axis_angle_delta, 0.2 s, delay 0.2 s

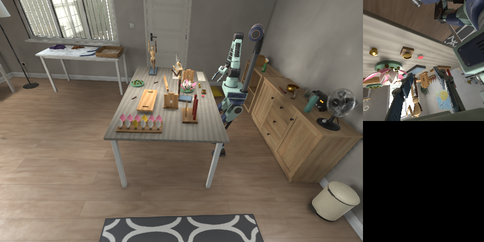R 173 -174 183, 57 56 -61, -70 71 -1, 65. Base. Camera 618 1800 1024, -3 -80 -60, -100 -1 6

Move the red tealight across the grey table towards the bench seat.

position: 9.2 7.1 -1.7; rotation: -0.27 0.18 0.95 22.4
base: 0.0 0.0 0.0
